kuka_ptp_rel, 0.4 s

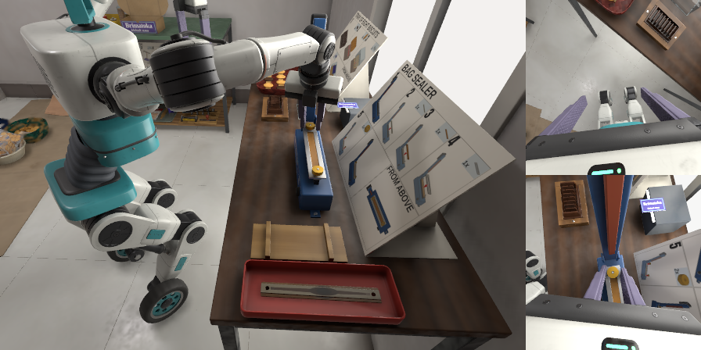R joints 5 113 -7 101 -59 64 -24, 445 -457 101, 34 19 -92, 49 -87 0, 33. L joints 127 13 -92 90 -54 97 -102, 373 6 210, 0 0 -100, 0 -100 0, 128. Torso joints 214. Base. Camera -115 -870 504, 51 55 -66, 74 -67 1

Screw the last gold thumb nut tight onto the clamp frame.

R: PTP_REL {A1 -30.38, A2 2.50, A3 24.56, A4 -21.90, A5 13.98, A6 17.78, A7 -55.15}
